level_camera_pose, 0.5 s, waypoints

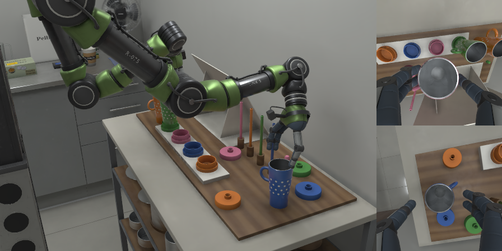R 249 610 1070, -25 96 -8, -32 0 95, 91, tips 0 -55 145, 12 54 146, -12 54 147. L -54 538 1478, 12 98 16, -21 -13 97, 64, tips 0 39 145, 12 -41 146, -12 -41 146. Base. Camera 1698, -2 43 90, 100 4 0
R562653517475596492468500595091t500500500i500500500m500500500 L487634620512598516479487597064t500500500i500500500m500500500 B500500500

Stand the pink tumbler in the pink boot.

R562653517475596492468500595092 L486646622455589510515497599049t500478495i500519497m500520497
